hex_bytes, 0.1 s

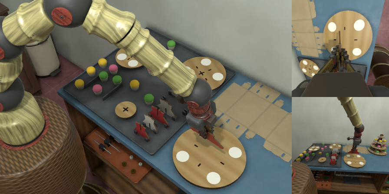R 143 961 688, 17 97 19, -65 25 -71, 4. Base. Camera 1899, -5 74 67, 100 7 0

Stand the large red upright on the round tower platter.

824824841800800800FF8800800800
